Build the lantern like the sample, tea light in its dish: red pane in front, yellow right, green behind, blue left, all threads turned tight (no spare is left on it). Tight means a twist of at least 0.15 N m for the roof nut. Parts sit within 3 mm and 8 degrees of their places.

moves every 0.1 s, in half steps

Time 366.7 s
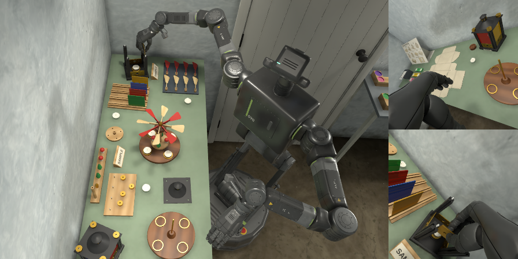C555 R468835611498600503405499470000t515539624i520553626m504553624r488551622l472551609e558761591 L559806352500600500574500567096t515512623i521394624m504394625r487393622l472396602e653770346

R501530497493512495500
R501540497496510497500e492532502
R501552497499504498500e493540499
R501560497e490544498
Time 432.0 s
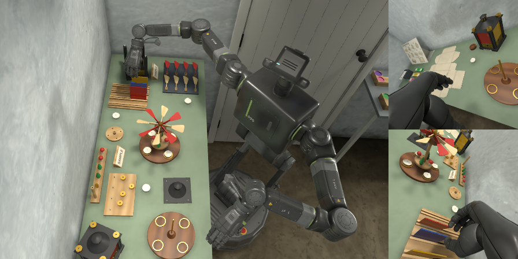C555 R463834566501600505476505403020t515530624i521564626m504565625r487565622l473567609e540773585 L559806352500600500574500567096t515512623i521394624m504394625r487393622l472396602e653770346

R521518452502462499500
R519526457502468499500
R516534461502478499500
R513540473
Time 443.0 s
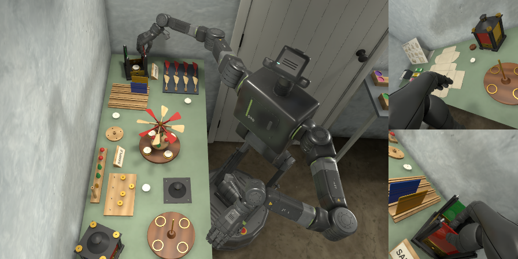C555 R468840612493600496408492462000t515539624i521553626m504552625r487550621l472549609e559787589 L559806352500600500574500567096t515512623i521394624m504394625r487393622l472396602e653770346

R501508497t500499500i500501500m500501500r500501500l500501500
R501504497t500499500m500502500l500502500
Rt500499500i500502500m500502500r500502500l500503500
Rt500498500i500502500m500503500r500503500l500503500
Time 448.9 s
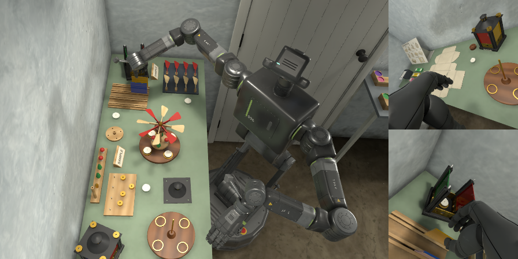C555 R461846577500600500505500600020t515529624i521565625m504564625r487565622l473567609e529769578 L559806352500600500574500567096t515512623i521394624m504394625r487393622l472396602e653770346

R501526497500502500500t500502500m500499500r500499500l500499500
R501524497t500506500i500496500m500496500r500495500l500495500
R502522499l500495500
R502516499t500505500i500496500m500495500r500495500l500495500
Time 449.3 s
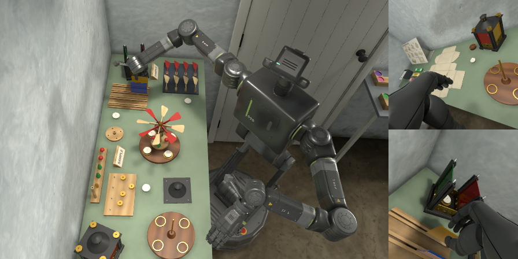C555 R461852577500600500506500600013t515533624i521562625m504561625r487561622l473563609e526769576 L559806352500600500574500567096t515512623i521394624m504394625r487393622l472396602e653770346

Rt500505500i500495500m500495500r500495500l500495500
Rt500504500m500495500r500495500l500495500
Rt500505500i500495500m500495500r500494500l500495500
Rt500505500i500495500m500495500r500494500l500495500
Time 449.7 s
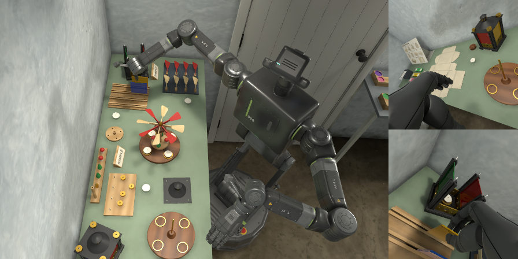C555 R461853577500600500506500600003t515538625i521557625m504555625r487555622l473557609e526769576 L559806352500600500574500567096t515512623i521394624m504394625r487393622l472396602e653770346

Rt500502500i500495500m500495500l500496500
Rt500500499i500495500m500500499r501500499
Rt500508497i500498499m500499499r501497499l500497500
Rt501515495i500497498m500499499
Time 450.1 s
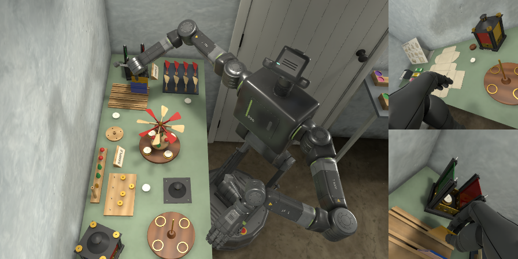C555 R461853577500600500505500600001t515538625i521553626m504554625r488553622l473553609e526769576 L559806352500600500574500567096t515512623i521394624m504394625r487393622l472396602e653770346

R502494499t502519494i500495497m500496498r500498499
R501484497t502517494r500497498
R501472497m501495498r501496498l501498499
R501462497
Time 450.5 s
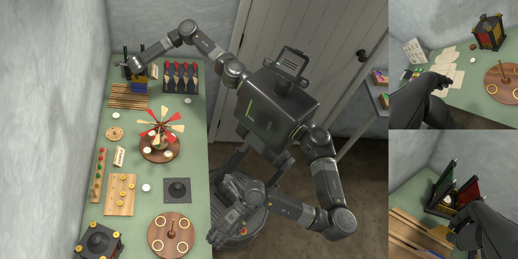C555 R461851577500600500505500600000t515540625i521553625m504554625r487553622l472552610e527769577 L559806352500600500574500567096t515512623i521394624m504394625r487393622l472396602e653770346

R502448499t501515495r501497499
R501430502i499491496e522504513
R499412507e526506516
R497398517500498500500e524504517
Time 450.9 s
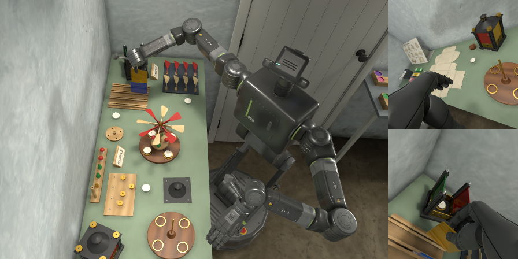C555 R461838578500600500505500600000t516541624i521555625m504553625r488551621l473550609e531769580 L559807352500600500574500567096t515512623i521394624m504394625r487393622l472396602e653770346

R493394530502494499500e522502513
R487398547504488498500
R483410564504482498500
R480426581504478498500
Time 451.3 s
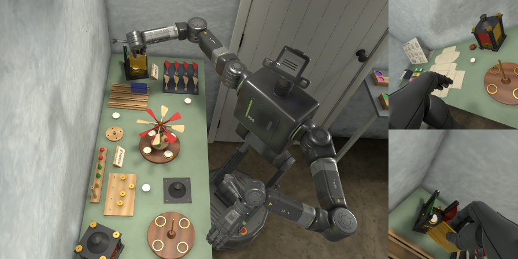C555 R459818587501600501498499600000t516541624i521555625m504553625r488551621l473550609e535769582 L559806352500600500574500567096t515512623i521394624m504394625r487393622l472396602e653770346

R477436592504476498500
R476442595504476500500
R474442596504474500500
R474446596504474500500
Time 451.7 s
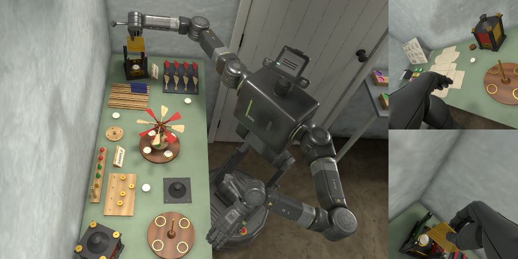C555 R454806607501600503481497598000t516541624i521555625m504553625r488551621l473550609e537768583 L559806352500600500574500567096t515512623i521394624m504394625r487393622l472396602e653770346

R476464590504474500500
R479504575504480500500
R486538552504486500500
R490548525
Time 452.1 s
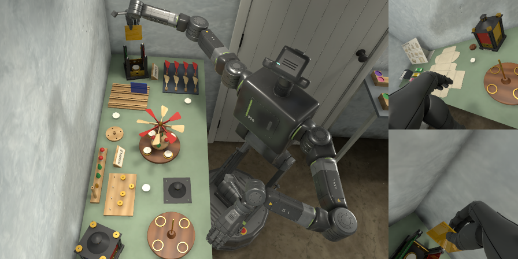C555 R450805622502600505467496594000t516541624i521555625m504553625r488551621l473550609e535767582 L559806352500600500574500567096t515512623i521394624m504394625r487393622l472396602e653770346

R496538506
R499520498501500502500
hold
hold
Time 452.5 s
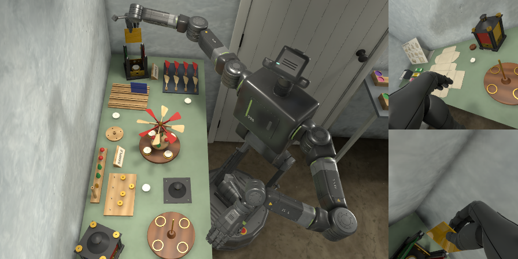C555 R449811624501600506466495594000t516541624i521555625m504553625r488551621l473550609e535768582 L559806352500600500574500567096t515512623i521394624m504394625r487393622l472396602e653770346

hold
hold
Rt500513495m500495497l499500500
R500498496
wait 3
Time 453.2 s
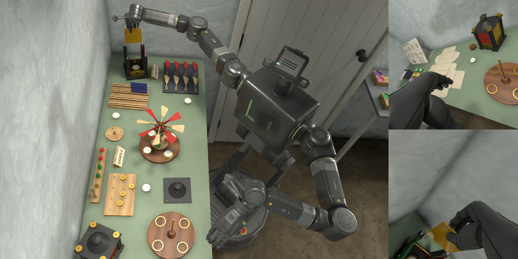C555 R449811623501600506466495594000t516541624i521555625m504553625r488551621l472550609e535768582 L559806352500600500574500567096t515512623i521394624m504394625r487393622l472396602e653770346

R501500497498496501500
R501502497496492502500
R504504498497492504500
R502504499
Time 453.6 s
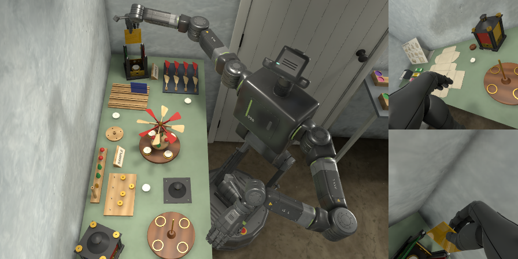C555 R449812623499600504463496593000t516541624i521555625m504553625r488551621l472550609e537768583 L559806352500600500574500567096t515512623i521394624m504394625r487393622l472396602e653770346

R501508497498498501500
R500510496
R501510497
R501508497
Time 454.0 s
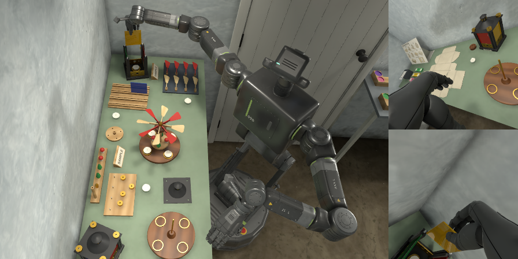C555 R449815623499600503462497592000t516541624i521555625m504553625r488551621l472550609e537768583 L559806352500600500574500567096t515512623i521394624m504394625r487393622l472396602e653770346

R501504497
hold
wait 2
R501498497
R501502497
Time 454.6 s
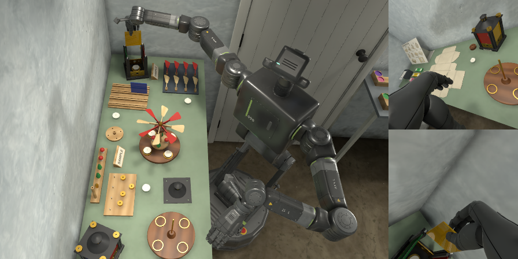C555 R449815623499600503462497592000t516541624i521555625m504553625r488551621l472550609e537768583 L559806352500600500574500567096t515512623i521394624m504394625r487393622l472396602e653770346

R501504497
R501504497
R501504497
R501504497e501506502
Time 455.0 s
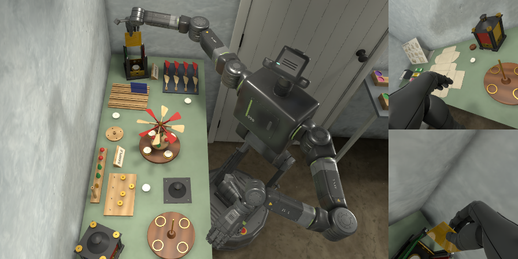C555 R449817623499600503462497592000t516541624i521555625m504553625r488551621l472550609e537768583 L559806352500600500574500567096t515512623i521394624m504394625r487393622l472396602e653770346

R501504497e500506500
R501504497e500504500
Re499502498
Rt499513495i499491497
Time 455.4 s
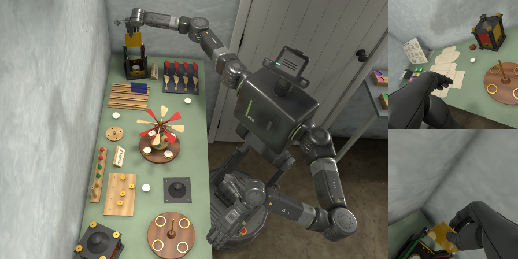C555 R449818623499600503462497592000t516541624i521555625m504553625r488551621l472550609e537769583 L559806352500600500574500567096t515512623i521394624m504394625r487393622l472396602e653770346

hold
hold
R501512497
R502526499
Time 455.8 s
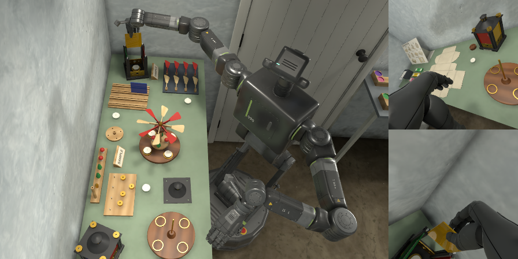C555 R449820623499600503462497592000t515541624i520555625m504553625r488551621l472550609e537769583 L559806352500600500574500567096t515512623i521394624m504394625r487393622l472396602e653770346

R502534499
R499534498501500502500
R501546497
R501556497
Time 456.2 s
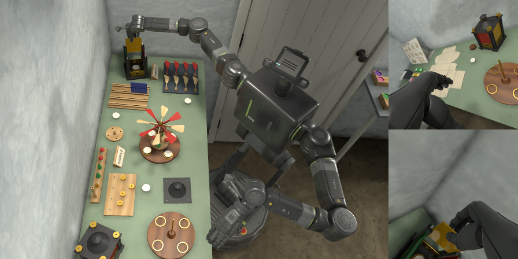C555 R449829623499600503462496592000t515541624i520555625m504553625r488551621l472550609e537770583 L559806352500600500574500567096t515512623i521394624m504394625r487393622l472396602e653770346

R501560497
R501556497
R501542497
R501524497t499510497i500493498m500496498r499500500
